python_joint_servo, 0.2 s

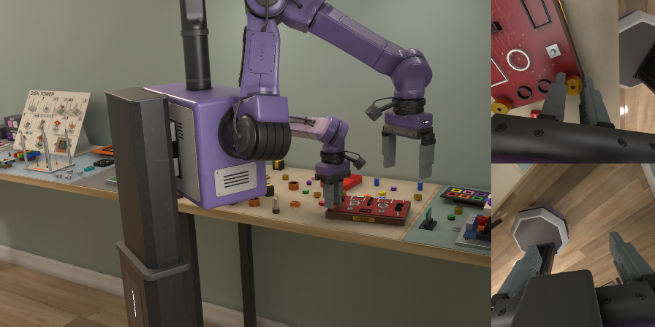R joints 170 -19 -33 126 44 -68 -27, 363 -370 244, 0 0 -100, 0 -100 0, 94. L joints 73 14 94 96 -70 -112 -146, 427 -37 48, 0 0 -100, -99 -11 0, 22. Torso joints 723. Base. Camera -508 -1185 600, 48 83 -28, 86 -51 -5
right.servo_j([2.959, -0.334, -0.570, 2.204, 0.776, -1.184, -0.473])
right.gripper.move(0.094)
left.servo_j([1.277, 0.248, 1.641, 1.675, -1.220, -1.948, -2.555])
left.gripper.move(0.022)
torso.move(0.723)
base.move(0.000, 0.000, 0.000)

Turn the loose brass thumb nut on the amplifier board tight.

left.servo_j([1.300, 0.249, 1.620, 1.674, -1.212, -1.924, -2.379])
left.gripper.move(0.035)
